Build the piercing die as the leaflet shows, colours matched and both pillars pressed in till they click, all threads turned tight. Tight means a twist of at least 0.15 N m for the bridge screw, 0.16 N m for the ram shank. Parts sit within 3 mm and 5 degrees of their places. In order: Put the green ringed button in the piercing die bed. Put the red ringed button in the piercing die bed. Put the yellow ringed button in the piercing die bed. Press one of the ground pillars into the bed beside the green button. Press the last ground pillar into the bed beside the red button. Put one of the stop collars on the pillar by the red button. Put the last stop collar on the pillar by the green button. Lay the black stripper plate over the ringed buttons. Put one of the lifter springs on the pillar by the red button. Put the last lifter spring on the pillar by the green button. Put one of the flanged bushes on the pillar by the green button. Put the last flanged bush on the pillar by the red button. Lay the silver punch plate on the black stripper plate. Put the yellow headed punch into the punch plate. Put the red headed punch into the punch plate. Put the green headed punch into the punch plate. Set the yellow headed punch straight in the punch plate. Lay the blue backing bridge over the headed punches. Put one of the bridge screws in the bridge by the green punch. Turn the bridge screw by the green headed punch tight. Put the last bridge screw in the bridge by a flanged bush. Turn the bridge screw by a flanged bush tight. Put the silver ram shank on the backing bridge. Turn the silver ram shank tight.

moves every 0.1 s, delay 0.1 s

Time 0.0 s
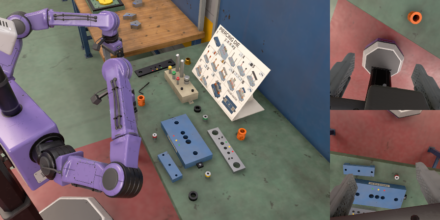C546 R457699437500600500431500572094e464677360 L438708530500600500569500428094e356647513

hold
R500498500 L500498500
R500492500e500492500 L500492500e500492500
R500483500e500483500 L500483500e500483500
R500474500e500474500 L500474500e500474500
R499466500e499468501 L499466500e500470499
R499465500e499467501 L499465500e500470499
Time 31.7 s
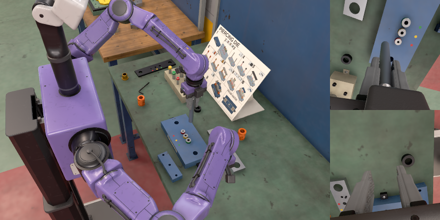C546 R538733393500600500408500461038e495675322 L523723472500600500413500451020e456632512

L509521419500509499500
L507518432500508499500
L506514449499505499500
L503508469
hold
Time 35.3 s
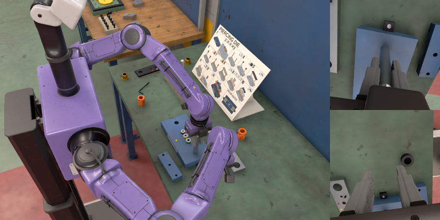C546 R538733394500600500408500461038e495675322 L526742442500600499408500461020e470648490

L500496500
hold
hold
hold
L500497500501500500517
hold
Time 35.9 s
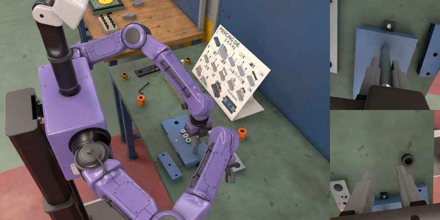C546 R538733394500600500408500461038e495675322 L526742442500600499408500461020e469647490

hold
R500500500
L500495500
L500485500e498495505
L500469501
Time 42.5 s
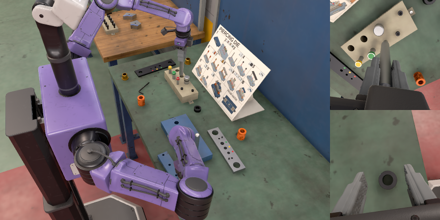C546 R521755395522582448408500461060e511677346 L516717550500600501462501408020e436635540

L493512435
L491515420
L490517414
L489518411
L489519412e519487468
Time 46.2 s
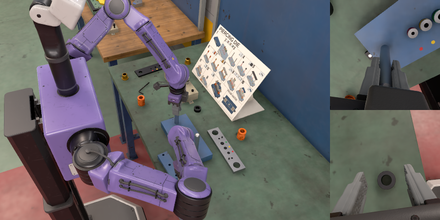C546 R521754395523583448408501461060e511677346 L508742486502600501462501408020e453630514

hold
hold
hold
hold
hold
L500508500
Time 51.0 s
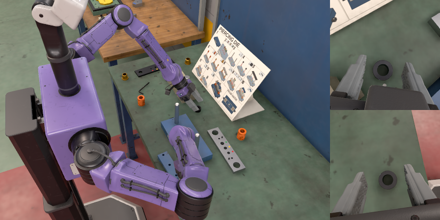C546 R521755395522583448408500461060e511677346 L536761514561575475462500407060e448656543

hold
hold
L500502500
hold
L500500500500500500460
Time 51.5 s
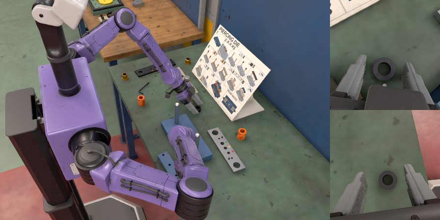C546 R521755395522583448408500461060e511677346 L536765514561575475462500407060e450659543

L500500500500500500460
L500500500500500500460
L500500500500500500490
L500500500500500500490
L500500500500500500490
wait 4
L500489500
L498477498
L491459491500502500500
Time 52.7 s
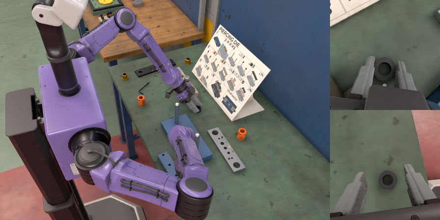C546 R521755395522583448408500461060e511677346 L536765514561575475462500407034e450660543

L481446480500505500500
L472436470500508500500
L465432462500510500500
L461431458500511500500
L460434457500511500500
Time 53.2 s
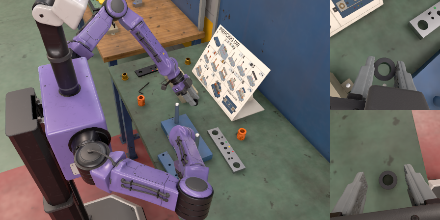C546 R521755395522583448408500461060e511677346 L530745507560575471457500410034e442644542

L464443461500510500500
L469455467500509500500
L474470472500508500500
L477481475500507500500e481494503
L478489475500507500500e487494500
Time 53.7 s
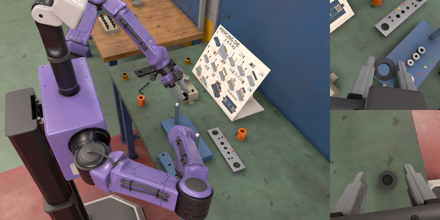C546 R521755395522583448408500461060e511677346 L516724494556575465446500416034e427631542

L479492476500506500500
L484495482
hold
hold
L499500499
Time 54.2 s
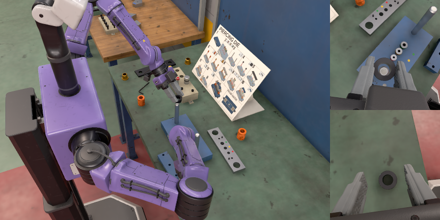C546 R521755395522583448408500461060e511677346 L509721486553575461440501420034e423628540

hold
hold
L499504501
L498509501
L498514502499500500500
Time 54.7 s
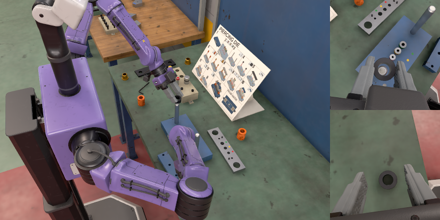C546 R521755395522583448408500461060e511677346 L509721485553575461440500420034e423628540

L499515501
L499514501
L500512500
hold
L499505500
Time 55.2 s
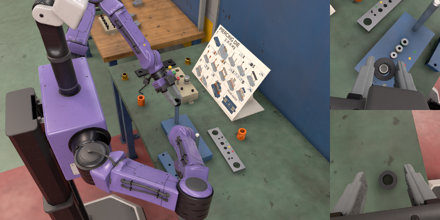C546 R521755395522583448408500461060e511677346 L509726486553574460440500420034e426628539

L499503501501500501500
hold
hold
hold
L499507501
L499516501
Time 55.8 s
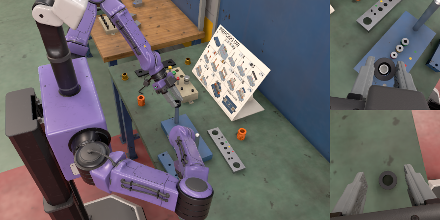C546 R521755395522583448408500461060e511677346 L509728486553575460440500420034e428628538

L499530501
L499542501
L498550501
L498553501
L498549501
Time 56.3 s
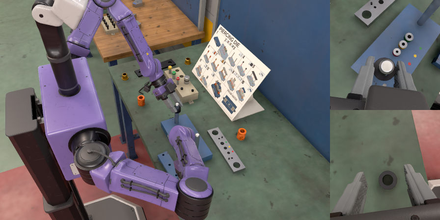C546 R521755395522583448408500461060e511677346 L509741486553574460440500420034e442629529

L498543501
L498534501
L498526501
L498516501
hold
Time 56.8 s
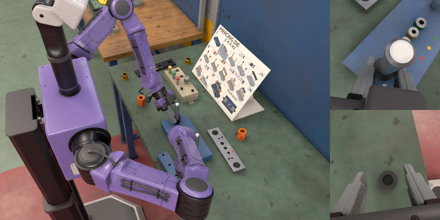C546 R521755395522583448408500461060e511677346 L509755486553575460440500420034e452636525

hold
hold
hold
R499506501 L498500501500500500518
R499513500
R499522500
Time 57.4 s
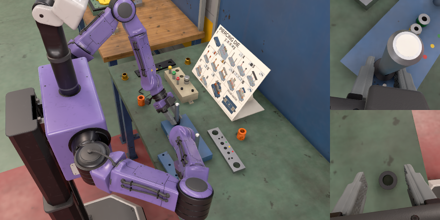C546 R521755395522583448408500461060e511677346 L509757486553575460440500420034e454637524

R499526500e501517506 L500500500
R499526500e501516505
R500521500500500500500e500516504
R500513500e500509502
hold
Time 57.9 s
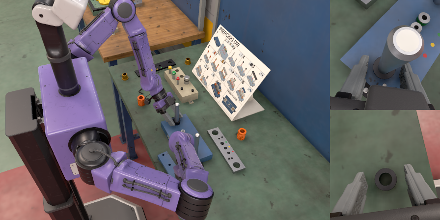C546 R521764395522582448408500461060e512682348 L508757486553575460440500420052e454637524

hold
hold
hold
R500500500500500500460
R500500500500500500460
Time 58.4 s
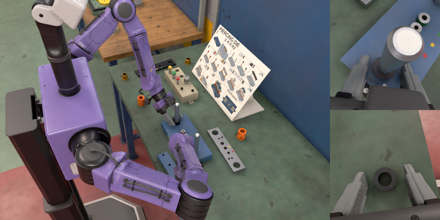C546 R521765395522582448408500461060e512683348 L508757486553575460440500420052e454637524

R500500500500500500460
R500500500500500500465
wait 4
R500491500 L500490500
R500481501 L500479500
R501464508 L500461501
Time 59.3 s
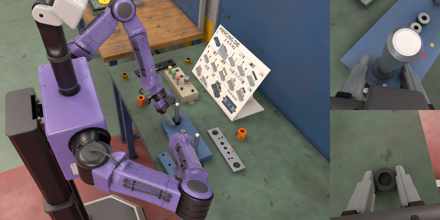C546 R521765395522582448408500461035e512683348 L508756486553575460440500420052e454637524

R501452517 L499449501500500501528
R503444533e508465526 L499447502
R504442547e509464539 L499452504500499501500
R506443557e509464549 L499460505e458490523
R507444561e506463554 L499464507501498501500e458497525
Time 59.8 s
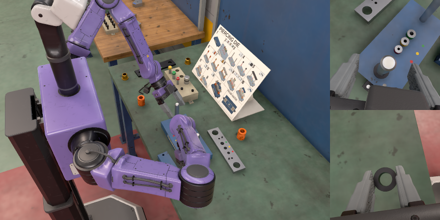C546 R522746405522583448408500461035e514672353 L508738486553575461441500420080e440628530

R506444562e501462555 L499457510501497501500e453502531
R506445561e497464555 L498451512501496502500e447509535
R504450557e494470551 L497457514501496502500
R504458552 L496471518502496502500
R503473541 L494491529503493504500
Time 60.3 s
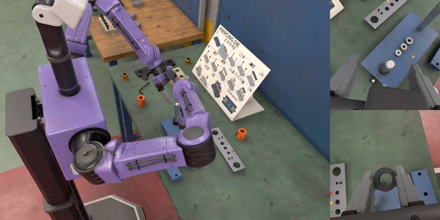C546 R525725428522582448408500461035e515658374 L508722491553577464444500417080e421628542

R504486530 L493505543504489507500
R504497524 L490515561505483510500
R503503522 L487520574505480512500e485499502
R501504518 L484522583506477513500e487500502
L482524586505476514500e491503503
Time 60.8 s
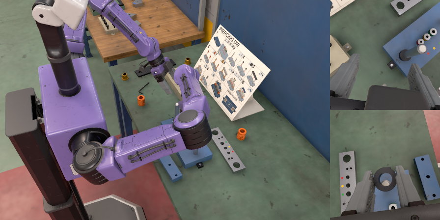C546 R526721439522582448408500461035e513655386 L505724510550584477459499409080e413628544

L482524587505476515500e496504504
L482524586504476516500
L482523586503476516500
L481523586502476516500
R500500500 L481523586501476516500e512515510
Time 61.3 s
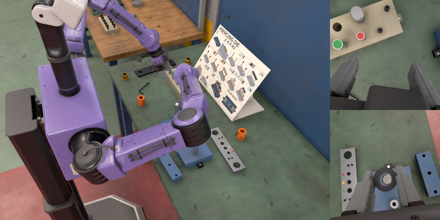C546 R527722441522583448408500461035e512656389 L498733543536593495490499401080e411631546

L480523586500476516500e515519511
R500500500 L481523585499476516500e518524513
L481523584499476515500e522527513
L481523581498477515500e525532513
L482523576497478514500
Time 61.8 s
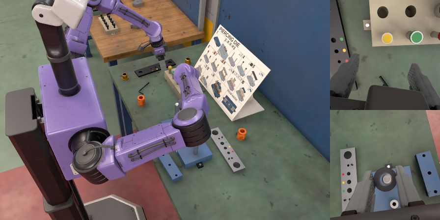C546 R527722441522582448408500461035e512656389 L491742575516599502521499402080e416639551

L485521562497482511500
L489518546498486508500
L493519534499490505500
L494522528499491505500
L495526521
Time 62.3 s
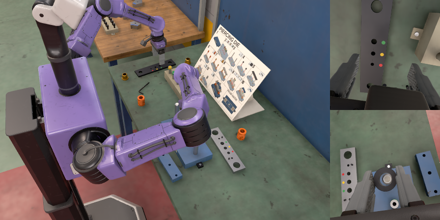C546 R527722442522582448408500461035e513656389 L487750597503600501542500409080e425651554

L497528515499496502500
L498522508500498501500
hold
hold
L500500500
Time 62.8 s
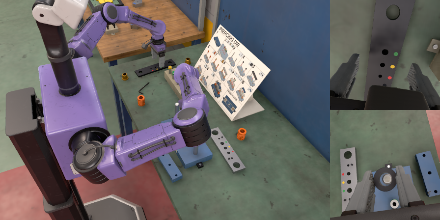C546 R527722442522582448408500461035e512656389 L486758601500600500546500411080e431659555

hold
hold
R500505500
R500510500
R500514499
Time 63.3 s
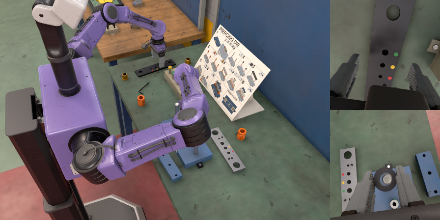C546 R527722441522582448408500461035e512656389 L486758602500600500546500411080e431660555

R500515499
R500514499
R500512500
hold
R499504500
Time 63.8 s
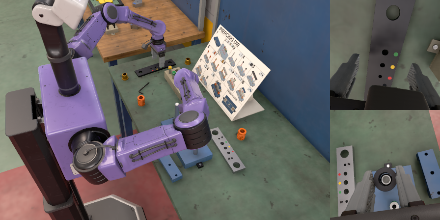C546 R527728441522582448408500461035e513659389 L486758601500600500546500411080e431659555

hold
hold
hold
hold
R500507500e502509500
R500516500
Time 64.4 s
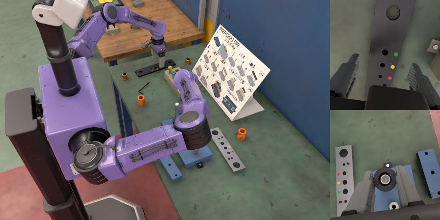C546 R526728441522582448408500461035e513660389 L486758602500600500546500411080e431660555

R500530500
R500542500
R500550500e504537503
R500552500e503540503
R500548499
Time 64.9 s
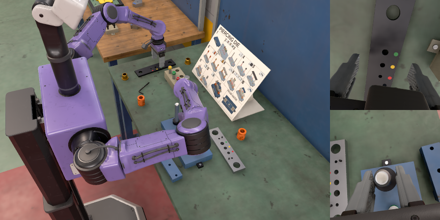C546 R527741441522582448408500461035e515668390 L486758602500600500546500411080e431659555

R500543499
R500534499
R499525500
R499515500
hold
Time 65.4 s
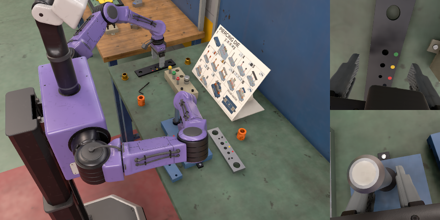C546 R527756441522582448408500461035e515679392 L486758602500600500546500411080e431659555

hold
hold
hold
R500501499500500501517 L500505500
L500511501
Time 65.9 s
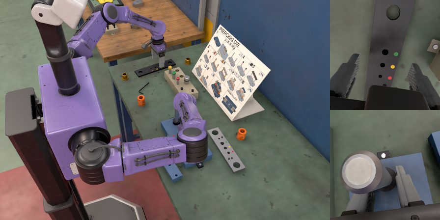C546 R527757441522582448408500461037e515680392 L486758601500600500546500411080e431659555

L501518501
R500500500 L501522502
L501522501
L500518501
L500512500
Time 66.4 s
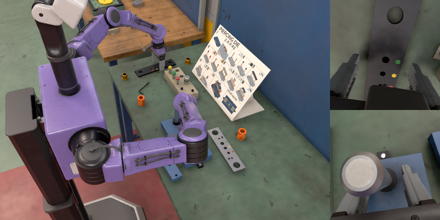C546 R527757441522583448408500461052e515681392 L486765602500600500546500411080e433664555

hold
hold
hold
L500500500500500500460
L500500500500500500460
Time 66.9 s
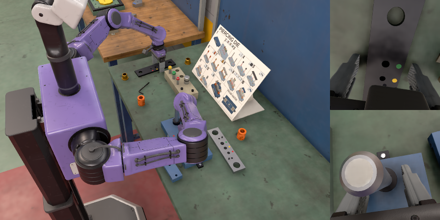C546 R527757441522583448408500461052e515681392 L486768602500600500546500411080e434666555

L500500500500500500460
L500500500500500500490
L500500500500500500490
L500500500500500500490
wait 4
R500491500e501497497 L500489500
R500480500 L500478499
R500464499 L501463494500502500500
R500452497501500500500e502468490 L503452487500504500500
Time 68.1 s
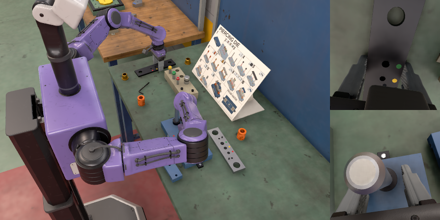C546 R527756441522582448408499461052e515680391 L486767602500600500546500411056e433665555

R499453494502500500500 L503453481500505500500e486469499
R500460492503500501500 L504461478500506500500e489473498
R501467489505500502500 L507465469500509501500e489474496
R503470483508500504500 L511463458499514501500e490468491
R506472468517500508500 L515459443499519501500
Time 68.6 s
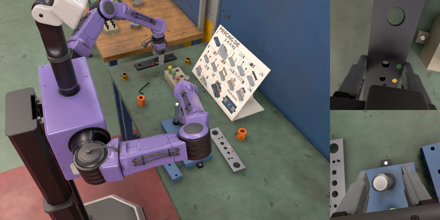C546 R527740440521584450408500461052e516670387 L487752596500600500541500409056e428654554

R508477451526501511500 L516456430500523500500
R510486437533501515500 L518459421500526500500
R511495433535501515500e472533377 L519464415500527500500
R510501442530500513500 L519471414500528501500e504473481
R508503457522500509500 L520476415500528501500
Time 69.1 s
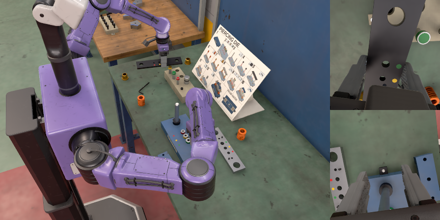C546 R530732424508598480408499461052e513672352 L493739572500600500513500401056e425639548

R505502474513500505500 L520479416500528500500
L520479416499529500500
L520479414499529500500e519484477
L520479413500529501500e522487477
L520479413500529500500
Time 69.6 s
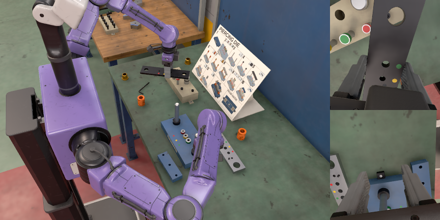C546 R532733413500600500408500461052e504678333 L501731540500600500475500403056e429631540

L520479414500528500500
L519480416500528500500
L518481420500526500500
L514485434500521500500
L511488450500516500500e519501482
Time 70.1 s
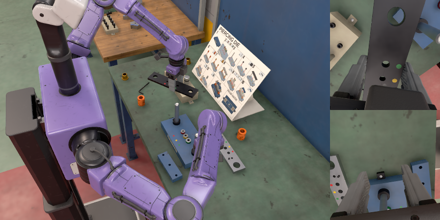C546 R532733412500600500408500461052e504678333 L508725508500600500442500419056e439627530

L509492460500513501500e516503486
L508495464499512501500e516505487
L507496468499511500500
L507497470500510500500
L508496463500512500500
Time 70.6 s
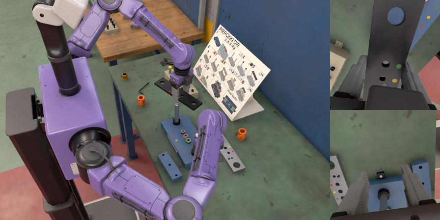C546 R532733413500600500408500461052e504678333 L512722491500600500427499432056e445628523

L510496455501514500500
L510496454500515500500
L508497460500513500500
L508497462500513500500
L508498460500513500500e518510480
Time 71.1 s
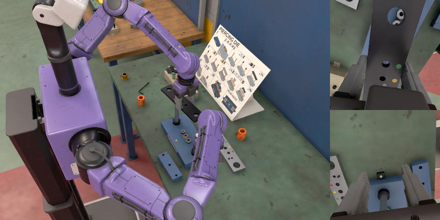C546 R532733412500600500408500461052e504678333 L516722475500600500416500445056e452629515

L508500460500513500500
L508501463500512500500
L506501474
hold
L500498495501502500500
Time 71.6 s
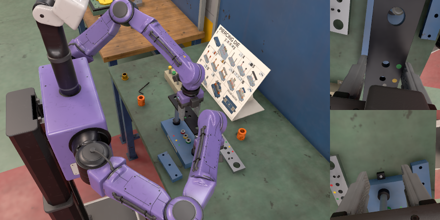C546 R532733412500600500408500461052e504678333 L519723461500600499408499460056e458633508

hold
hold
hold
hold
hold
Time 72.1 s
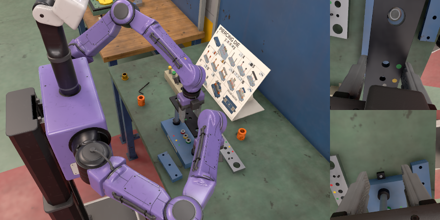C546 R532733412500600500408500461052e504678333 L519724460500600499408500461056e459633507

L498496500
R498499500
hold
hold
hold
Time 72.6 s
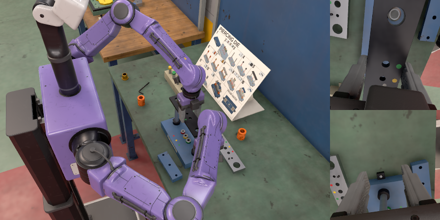C546 R532733412500600500408500461052e504678333 L519724460500600499408500461056e459633507

hold
L499502500501500500500
L499507501
L499511501
L499511501
L499510500
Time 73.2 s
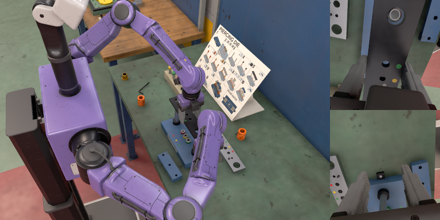C546 R532733412500600500408500461052e504678333 L519726460500600500408500461056e459634507

L499508500501500500500
hold
L499501500
hold
hold
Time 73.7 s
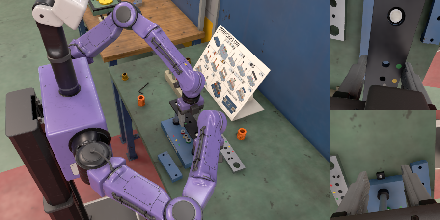C546 R532733412500600500408500461052e504678333 L519730460500600500408500461056e461635506

L499497501501500500500
hold
L499498501
L499506500
L499517500
L499533500
